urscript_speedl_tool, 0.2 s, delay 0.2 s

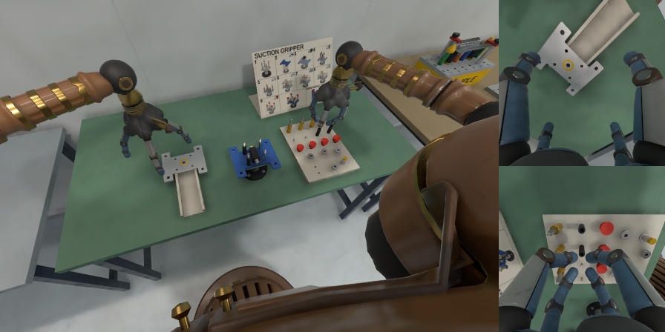R 320 652 673, -1 100 -1, -47 -1 -88, 28, tips 0 -24 179, 23 0 179, 0 24 179, -24 0 179. L -335 606 488, 0 100 0, 30 0 -95, 195, tips 0 110 179, 110 0 179, 0 -110 179, -110 0 179. Camera 769, 0 83 55, 100 0 0

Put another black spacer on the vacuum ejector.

speedl(in_tool([0.000, -0.001, 0.029, 0.00, 0.00, 0.00]), a=5) # right
rq_move(218) # right
set_thumb([0.000, 0.000, 0.000]) # right
set_index([0.000, 0.000, 0.000]) # right
set_middle([0.000, 0.000, 0.000]) # right
set_ring([0.000, 0.000, 0.000]) # right
speedl(in_tool([0.000, 0.000, 0.000, 0.00, 0.00, 0.00]), a=5) # left
rq_move(0) # left
set_thumb([0.000, 0.000, 0.000]) # left
set_index([0.000, 0.000, 0.000]) # left
set_middle([0.000, 0.000, 0.000]) # left
set_ring([0.000, 0.000, 0.000]) # left
